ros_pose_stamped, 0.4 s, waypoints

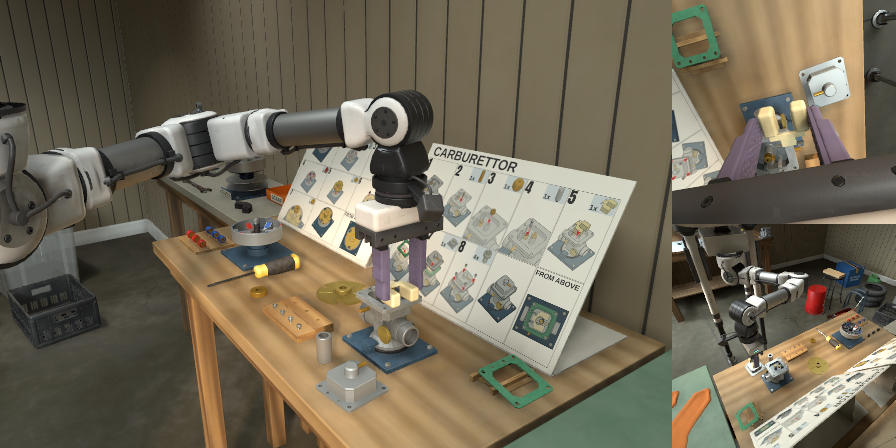R 708 -78 150, 1 0 -100, -100 -10 -1, 46. Base. Camera 341 -644 462, 41 85 -32, 90 -44 -3
pose: {position: {x: 0.7079, y: -0.0781, z: 0.1496}, orientation: {x: -0.740, y: 0.673, z: -0.003, w: 0.003}}
gripper: {position: 0.0459}
base: {forward: 0.0000, left: 0.0000, turn_left: 0.000}

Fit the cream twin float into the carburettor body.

pose: {position: {x: 0.7385, y: -0.0073, z: 0.1517}, orientation: {x: -0.743, y: 0.669, z: -0.001, w: 0.007}}
gripper: {position: 0.0359}
